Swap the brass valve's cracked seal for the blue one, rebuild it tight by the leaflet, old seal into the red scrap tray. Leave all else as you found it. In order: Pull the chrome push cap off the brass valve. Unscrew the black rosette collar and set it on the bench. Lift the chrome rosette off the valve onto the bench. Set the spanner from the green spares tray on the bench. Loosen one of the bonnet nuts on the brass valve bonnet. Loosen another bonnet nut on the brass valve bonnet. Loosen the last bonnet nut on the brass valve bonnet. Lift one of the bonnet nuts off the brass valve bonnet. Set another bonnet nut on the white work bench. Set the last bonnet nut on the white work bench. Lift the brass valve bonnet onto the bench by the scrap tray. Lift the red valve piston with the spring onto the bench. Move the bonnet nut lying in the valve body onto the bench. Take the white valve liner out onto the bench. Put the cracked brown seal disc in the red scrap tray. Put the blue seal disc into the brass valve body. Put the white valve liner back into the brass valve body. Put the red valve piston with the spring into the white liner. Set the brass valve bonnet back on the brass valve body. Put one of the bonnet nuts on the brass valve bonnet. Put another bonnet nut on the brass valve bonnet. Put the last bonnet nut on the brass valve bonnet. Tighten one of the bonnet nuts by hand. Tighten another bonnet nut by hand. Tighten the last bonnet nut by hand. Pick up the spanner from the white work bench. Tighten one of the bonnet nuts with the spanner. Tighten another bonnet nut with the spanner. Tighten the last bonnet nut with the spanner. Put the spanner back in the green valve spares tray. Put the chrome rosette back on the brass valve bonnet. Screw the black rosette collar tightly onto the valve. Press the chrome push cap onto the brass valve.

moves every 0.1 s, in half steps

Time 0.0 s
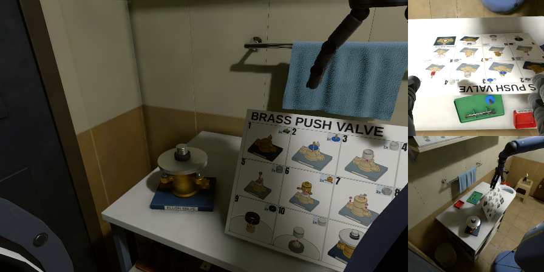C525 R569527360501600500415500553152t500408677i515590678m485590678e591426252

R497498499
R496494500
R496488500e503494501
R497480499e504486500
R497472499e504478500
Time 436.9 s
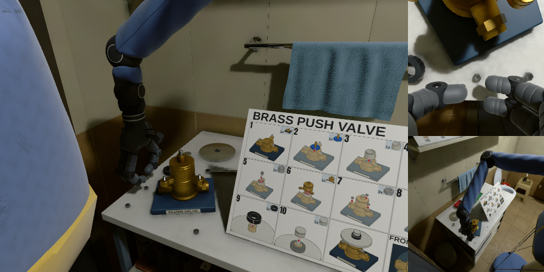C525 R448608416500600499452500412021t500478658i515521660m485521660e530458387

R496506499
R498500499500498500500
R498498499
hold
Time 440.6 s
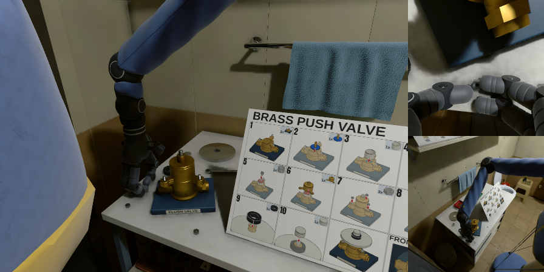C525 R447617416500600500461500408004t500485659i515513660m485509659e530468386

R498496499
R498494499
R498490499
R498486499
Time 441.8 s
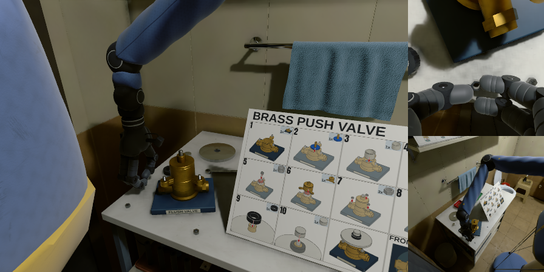C525 R447611416500600500461500408004t500485659i515513661m485509658e531464386

R504484501500512500500
R513466501500526500500
R528440504500546500500e542478488
R540420505500566498500e557468482
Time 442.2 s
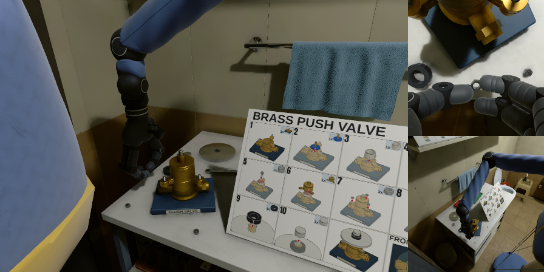C525 R452602417500600500438500422004t500485659i515513661m485509658e537461384

R557422505500578498500e568476475
R569440504500578498500e573484470
R571464505500568500500
R567488504500554500500
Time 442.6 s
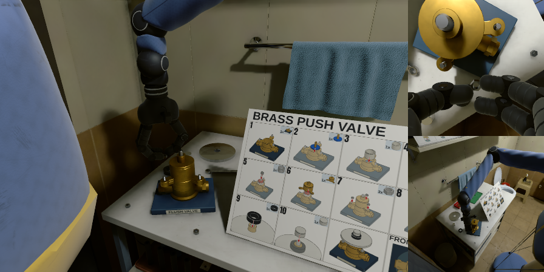C525 R467591418500600501406500465004t500485658i515513661m485509658e553456377

R558500502498544499500
R550500502500538498500
R540498503500530498500
R527496502500520500500
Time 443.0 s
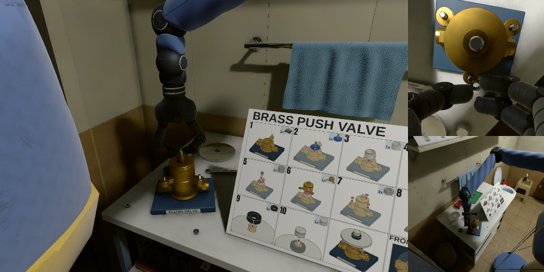C525 R477591419500600500400500491004t500485658i515513661m485509658e562459372

R515498501500510500500
R504498499500504498500
R498498499
hold
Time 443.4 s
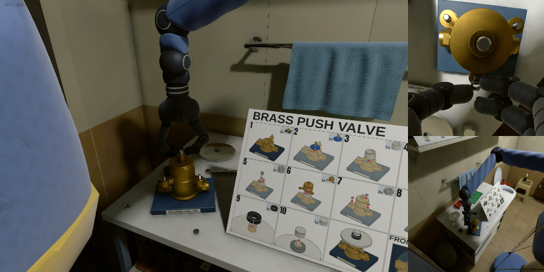C525 R479591419500600500400500494004t500485658i515513661m485509658e564459371

hold
R499502496
R499506496499500502500
R499506496497500503500
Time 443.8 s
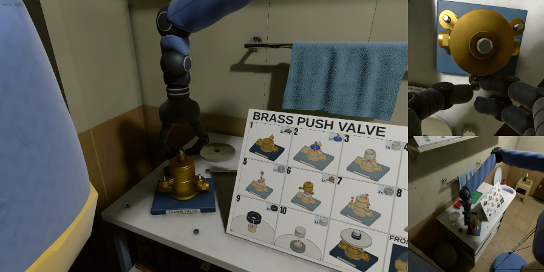C525 R479592418499600499400499494004t500485658i515513661m485509658e564460370

R497506497497500503500
R496506499
R498506500
R499502502
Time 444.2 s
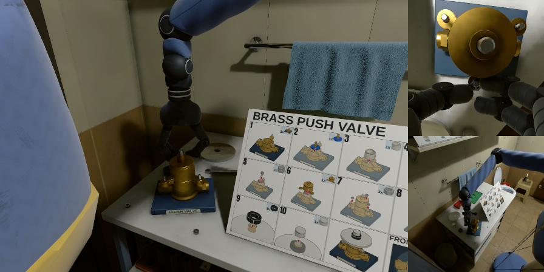C525 R479594418498600498400498494004t500485658i515513661m485509658e564461370

R496502501e495498503
R496502501
hold
R500502498
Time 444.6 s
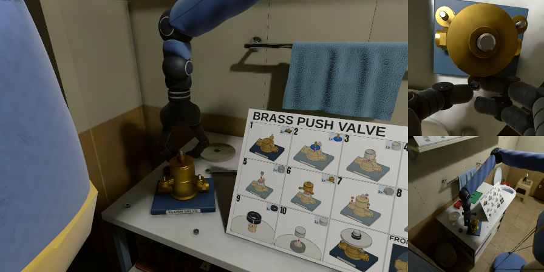C525 R479595419498600498400498494004t500485658i515513661m485509658e563461371

R500502498
R498502499
R498502499
Rt500503499
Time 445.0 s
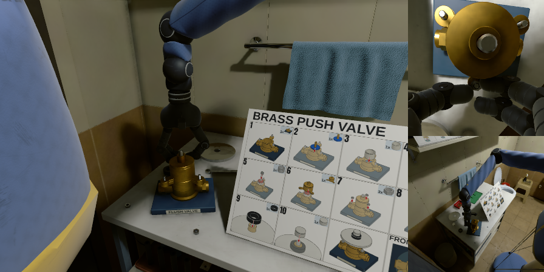C525 R479596419498600498400498494003t500485658i515514661m485509658e563462371

R498498499i500494497
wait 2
R498498499500512500500
R500498498500522500500
R500498498500532500500
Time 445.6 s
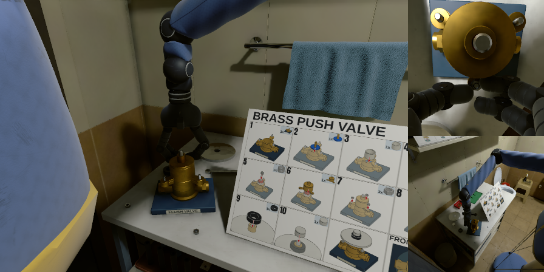C525 R479596419498600498400498502003t500485658i515514661m485509658e564463370

R500500498500538500500
R500500498500540500500
R500500498500540500500
R500500498500540500500e508516492
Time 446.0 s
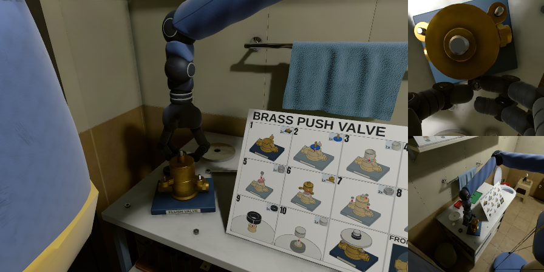C525 R480596419497600498405498532003t500485659i515513661m485509658e566467368

R500500498500540500500
R500500498500534500500
R500500498500526500500t500502499i500496498
R498500499500516498500t500501500i500498499
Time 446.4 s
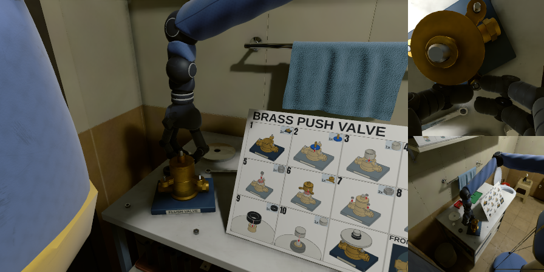C525 R480596418496600499416498555003t500485659i515513661m485509658e568469366

Rt500499500i500501500m500501500
R498498499t500498500i500502500m500502500
Rt500496500i500504500m500504500
Rt500495500i500505500m500505500
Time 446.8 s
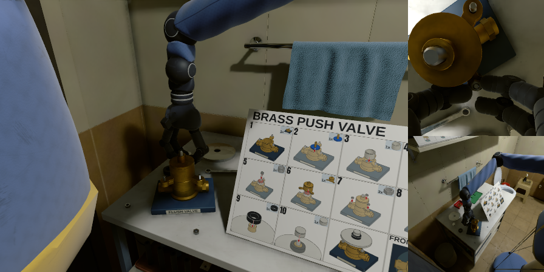C525 R480596418497600498418499557007t500483659i515515661m485510658e568470367

Rt500494500i500506500m500509501
Rm500508502
Rt500498500
Rm500503501
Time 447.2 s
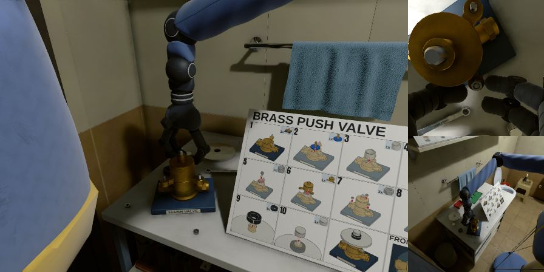C525 R480596418497600499418498557020t500478659i515521661m485519660e568469367

Rm500502500
hold
Rm500501500
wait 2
R495478497500494500500
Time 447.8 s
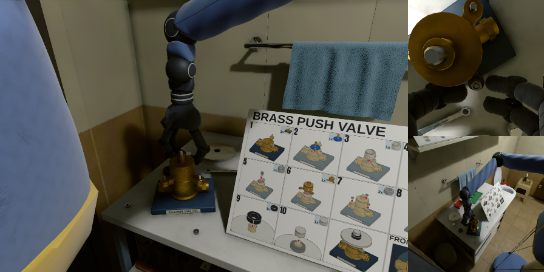C525 R480595418497600498417499556021t500477659i515521661m485521660e568469367

R491458496500484500500
R480452493500466500500e496458509
R470458489500450500500e485456516
R464466486500442500500
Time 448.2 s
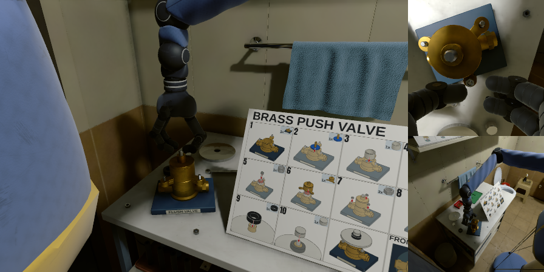C525 R476586417497600499405498530021t500477659i515521661m485521660e566461369

R461476483500440498500
R455488478500440498500
R451496477500440500500
R451498475500438500500e461482524
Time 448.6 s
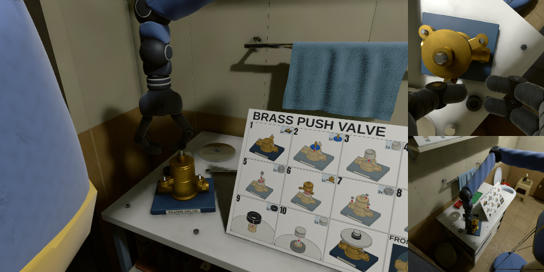C525 R466584412499600498401499484021t500477659i515521661m485521660e559457374

R446496472500436500500
R443496469500430500500
R438498466500426500500
R436500464500420500500
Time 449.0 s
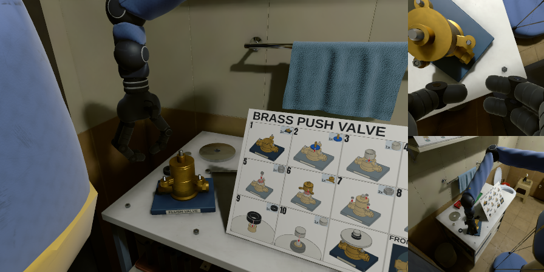C525 R454584405501600498424499435021t500477659i515521661m485521660e549453379

R438502464500416500500
R446512466500416502500e448482521
R455524470500416502500
R467538475500416502500
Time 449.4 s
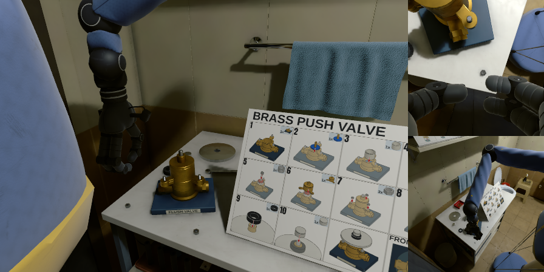C525 R443589398501600499479499402021t500477659i515521661m485521660e536449385

R477552481500416502500
R484560485500416502500
R486564485500416502500e460510512
R488562486500418502500e464508511
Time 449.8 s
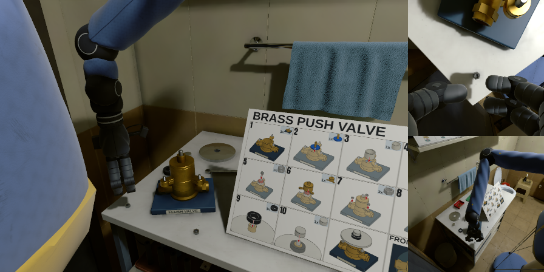C525 R440602395501600500542499409021t500477659i515521661m485521660e528452388

R491556488500424502500e473518507
R494544491500440502500e494536499
R494528493500458502500e509546494
R499516494500480500500e515532494
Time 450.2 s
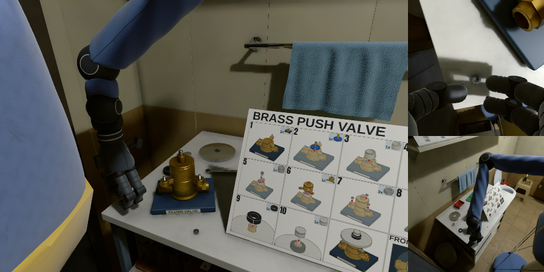C525 R439611394500600499574499433021t500477659i515521661m485521660e524459388

hold
hold
hold
R496506501500508500500
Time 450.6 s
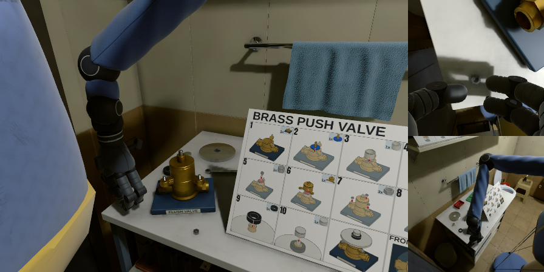C525 R439612394500600500574500433021t500477659i515521661m485521660e525460388

R494516501500518500500
R496520499500518500500
R497518497502510500500
R498514499502504500500
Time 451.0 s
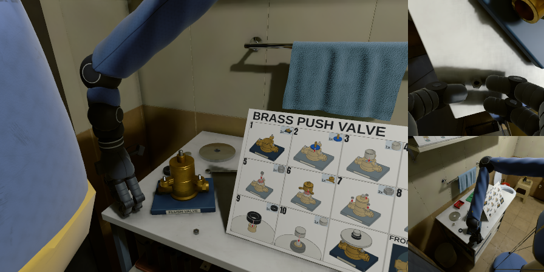C525 R438616394500600500567500426021t500477659i515521661m485521660e525465387

R498512499
hold
hold
Rt500504500i500496500m500496500
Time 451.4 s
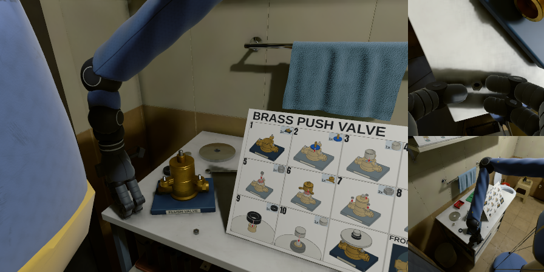C525 R438617394500600500567500426021t500478659i515521660m485521660e525466387

Rt500505500i500495500m500495500
Rt500505500i500495500
Rt500504500i500495500m500495500
Rt500503500i500495500m500495500
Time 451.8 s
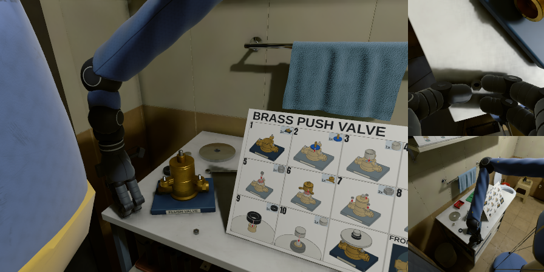C525 R438617394500600500567500426009t500483659i515515660m485515660e525466387

Rt500503500i500495500m500495500
Rt500504500i500495500m500495500
Rt500499499i500500499m500495500
Rt500500499i500498499m500500499
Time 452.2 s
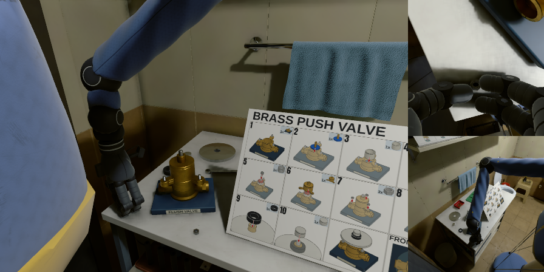C525 R438617394500600500567500426004t500484659i515513661m485509660e525466387

Rt500502498i500497498m500500499
Rt500505498i500496498m500499499
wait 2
Rt500504498
hold
Ri500495498
hold
